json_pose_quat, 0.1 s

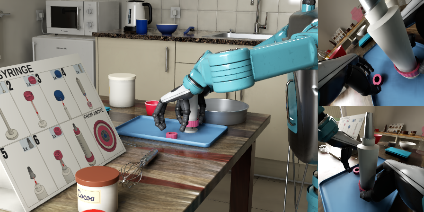R 469 37 39, -10 60 -79, 99 17 1, 30, tips 17 15 125, 17 75 125, 6 45 63. L 512 128 40, 3 -1 -100, -98 18 -3, 44, tips 15 -17 124, 21 -76 126, 5 -77 126. Base. Camera 332 1497 429, 16 -96 -23, -99 -16 1
{"right": {"position": [0.469, 0.037, 0.039], "rotation": [0.243, -0.611, -0.724, -0.210], "gripper": 0.030, "thumb": [0.017, 0.015, 0.125], "index": [0.017, 0.075, 0.125], "middle": [0.006, 0.045, 0.063]}, "left": {"position": [0.512, 0.128, 0.040], "rotation": [0.008, -0.640, 0.768, -0.012], "gripper": 0.044, "thumb": [0.015, -0.017, 0.124], "index": [0.021, -0.076, 0.126], "middle": [0.005, -0.077, 0.126]}, "base": [0.000, 0.000, 0.000]}

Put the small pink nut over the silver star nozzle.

{"right": {"position": [0.469, 0.037, 0.037], "rotation": [0.243, -0.611, -0.724, -0.208], "gripper": 0.014, "thumb": [0.017, 0.043, 0.118], "index": [0.019, 0.049, 0.118]}, "left": {"position": [0.512, 0.126, 0.019], "rotation": [0.000, -0.639, 0.769, 0.000], "thumb": [0.015, -0.017, 0.125]}}
